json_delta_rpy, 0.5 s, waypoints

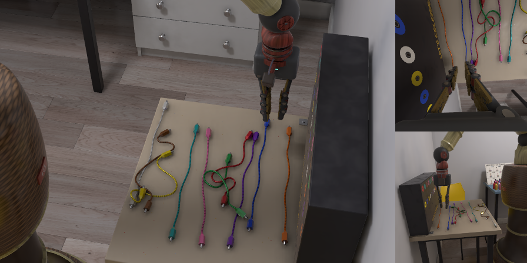R 703 212 885, 5 0 -100, -98 19 -5, 20. Camera 603 -798 1878, -5 68 -73, 100 7 -1

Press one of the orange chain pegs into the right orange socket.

{"arm": {"position": {"x": 39.3, "y": 37.7, "z": -79.9}, "rotation": {"roll": -0.1, "pitch": -0.4, "yaw": 4.0}}}
